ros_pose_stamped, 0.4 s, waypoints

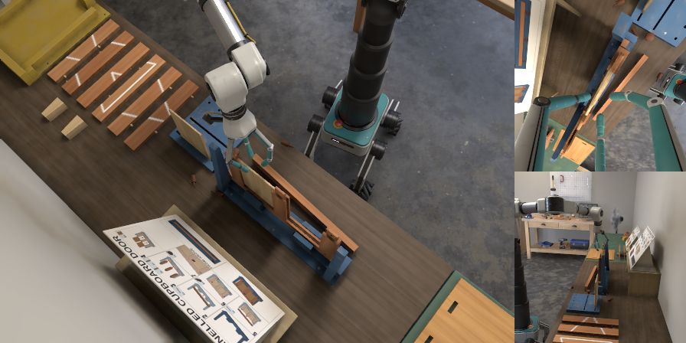R 667 -124 1127, 16 23 -96, -95 30 -8, 42, tips 0 -27 200, 24 14 199, -24 14 199. Base. Camera 1042 177 2255, -29 -23 -93, -45 89 -8
pose: {position: {x: 0.6673, y: -0.1240, z: 1.1269}, orientation: {x: -0.591, y: 0.794, z: 0.047, w: 0.134}}
gripper: {position: 0.0418}
thumb: {thumb_x: 0.0000, thumb_y: -0.0271, thumb_z: 0.1997}
index: {index_x: 0.0236, index_y: 0.0136, index_z: 0.1993}
middle: {middle_x: -0.0238, middle_y: 0.0139, middle_z: 0.1994}
base: {forward: 0.0000, left: 0.0000, turn_left: 0.000}

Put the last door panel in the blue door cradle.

pose: {position: {x: 0.5933, y: -0.2598, z: 1.1441}, orientation: {x: -0.597, y: 0.783, z: 0.079, w: 0.153}}
gripper: {position: 0.0416}
thumb: {thumb_x: 0.0000, thumb_y: -0.0270, thumb_z: 0.1997}
index: {index_x: 0.0239, index_y: 0.0135, index_z: 0.1994}
middle: {middle_x: -0.0242, middle_y: 0.0143, middle_z: 0.1995}
base: {forward: 0.0001, left: -0.0001, turn_left: 0.000}
